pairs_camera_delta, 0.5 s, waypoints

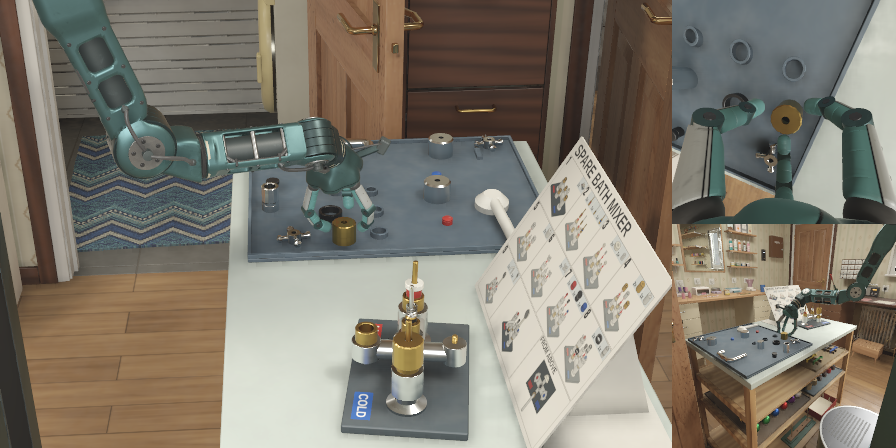R 16 -13 1889, 17 70 69, -16 71 -69, 54, tips 0 -35 153, 31 18 153, -31 18 152. Base. Camera 956, -1 -88 -48

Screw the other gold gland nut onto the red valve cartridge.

position x=-3 y=+19 z=+8 rotation rx=+0.1 ry=+0.0 rz=+0.0 grip=+1 thumb thumb_x=+0 thumb_y=+0 thumb_z=+0 index index_x=+0 index_y=+0 index_z=+0 middle middle_x=+0 middle_y=+1 middle_z=+0 | base forward=+0 left=+0 turn_left=+0.0
